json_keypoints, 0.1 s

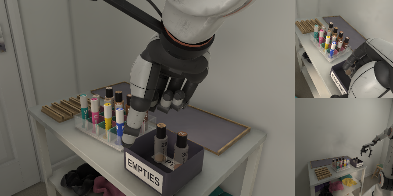R 397 -190 993, -16 28 -95, 86 51 0, 48, tips 22 19 177, 22 115 179, 9 61 106, -14 57 94, -30 56 85. Base. Camera 115 -455 1200, 71 60 -38, 65 -76 1
{"arm": {"points": [416.7, -223.3, 1107.0, 368.1, -207.5, 993.1, 426.7, -172.5, 993.5], "thumb": [21.5, 18.5, 176.8], "index": [21.7, 114.7, 178.5], "middle": [9.2, 61.5, 105.5], "ring": [-13.8, 57.0, 94.0], "little": [-30.5, 55.8, 84.9]}, "base": [0.0, 0.0, 0.000]}

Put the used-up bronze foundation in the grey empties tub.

{"arm": {"points": [415.0, -223.3, 1106.4, 364.1, -208.0, 993.1, 424.6, -171.5, 992.9], "thumb": [21.6, 16.6, 176.8], "index": [21.7, 116.6, 178.5], "middle": [9.2, 61.5, 105.6], "ring": [-13.8, 57.1, 93.3], "little": [-30.3, 55.9, 84.9]}}
